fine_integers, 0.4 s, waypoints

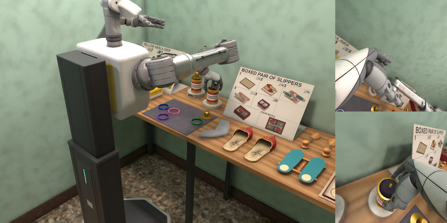R 730 -35 122, 25 19 -95, 58 -82 -1, 47, tips 12 7 134, 16 93 136, 7 48 68, -11 46 60. L 508 214 514, 25 -96 -16, -95 -27 13, 104, tips 9 10 133, 25 -112 135, 6 -113 135, -11 -113 131. Base. Camera -659 -992 857, 63 61 -47, 69 -72 -1
73037,-3505,12166,-28567,-9069,-4553,4704,1155,740,13353,1638,9280,13558,674,4849,6767,-1065,4626,6027,50769,21394,51356,15773,-10590,12109,10370,877,992,13309,2491,-11245,13485,647,-11254,13532,-1140,-11325,13128,0,0,0

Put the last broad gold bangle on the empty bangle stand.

71118,-4799,12399,-28556,-9089,-4567,5112,1144,370,13350,1634,9652,13557,674,4781,6807,-1062,4569,6075,50745,21391,51368,15768,-10585,12110,10370,877,986,13311,2493,-11248,13484,647,-11251,13532,-1141,-11324,13129,10,4,-2
